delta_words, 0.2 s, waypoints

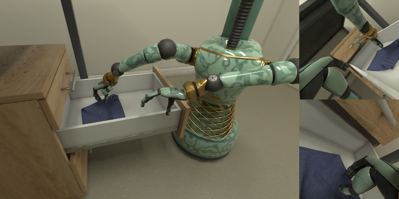R -213 448 598, 0 100 1, -94 0 35, 24, tips 13 21 105, 18 58 105, 4 58 105. L 37 337 413, -45 89 -1, 89 45 2, 81, tips 13 10 103, 18 -89 104, 3 -89 105. Camera 820, 3 59 81, 100 -4 0

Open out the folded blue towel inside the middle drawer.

R left 10 down 10 near 8 cw 27 tipleft 1 close 1t500500500i501500501m500500500 L right 0 tipaway 0
